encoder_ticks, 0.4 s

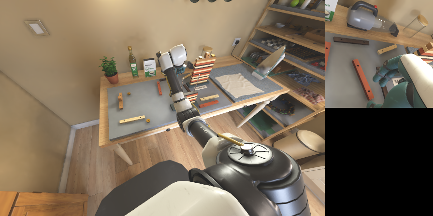R joints 45 18 85 -8 -98 35, 583 -418 233, 1 2 -100, 69 -72 -1, 35, tips 15 22 124, 24 72 125, 6 72 125, -10 41 66, -21 39 60. Torso joints 340. Base. Head -29 49. Camera 80 -41 666, 55 -31 -78, -48 -88 2
2560,2248,3013,1959,930,2446,35,15,22,124,24,72,125,6,72,125,-10,41,66,-21,39,60,340,0,0,2048,1723,2602

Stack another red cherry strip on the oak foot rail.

2584,2144,2665,1715,1057,2855,35,15,22,124,24,72,125,6,72,125,-10,41,66,-21,39,59,340,0,0,2048,1724,2602
